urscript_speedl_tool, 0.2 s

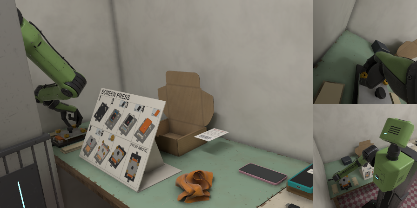R -467 479 1533, 8 100 4, 93 -9 34, 17, tips 16 32 124, 24 65 125, 6 65 125, -10 43 56. Base. Camera 528, -3 26 97, 99 10 0

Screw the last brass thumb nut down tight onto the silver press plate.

speedl(in_tool([-0.003, 0.007, 0.010, 0.16, 0.10, -2.06]), a=5)
rq_move(200)
set_thumb([-0.001, -0.027, 0.006])
set_index([0.001, 0.021, 0.005])
set_middle([0.000, 0.020, 0.006])
set_ring([0.000, 0.000, 0.000])
set_base([0.000, 0.000, 0.00])
